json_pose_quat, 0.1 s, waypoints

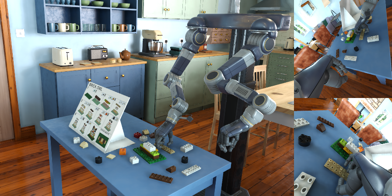R 485 -19 5, 0 0 -100, 100 -1 0, 24, tips 16 20 106, 16 74 108, 7 43 74, -10 40 66, -21 39 59. L 453 329 133, 0 0 -100, -70 71 0, 5, tips 15 -37 125, 24 -57 125, 6 -57 125, -10 -40 66, -22 -39 60. Base. Camera 1372 894 641, -61 -74 -28, -77 63 3
{"right": {"position": [0.485, -0.019, 0.005], "rotation": [0.000, 0.709, 0.705, -0.002], "gripper": 0.024, "thumb": [0.016, 0.020, 0.106], "index": [0.016, 0.074, 0.108], "middle": [0.007, 0.043, 0.074], "ring": [-0.010, 0.040, 0.066], "little": [-0.021, 0.039, 0.059]}, "left": {"position": [0.453, 0.329, 0.133], "rotation": [0.001, 0.381, -0.925, 0.000], "gripper": 0.005, "thumb": [0.015, -0.037, 0.125], "index": [0.024, -0.057, 0.125], "middle": [0.006, -0.057, 0.125], "ring": [-0.010, -0.040, 0.066], "little": [-0.022, -0.039, 0.060]}, "base": [0.000, 0.000, 0.000]}

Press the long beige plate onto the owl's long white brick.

{"right": {"position": [0.485, -0.018, -0.001], "rotation": [0.001, 0.708, 0.707, -0.002], "thumb": [0.016, 0.020, 0.107], "ring": [-0.010, 0.041, 0.066]}, "left": {"position": [0.452, 0.329, 0.133], "gripper": 0.006, "thumb": [0.016, -0.037, 0.125], "middle": [0.006, -0.058, 0.126]}}
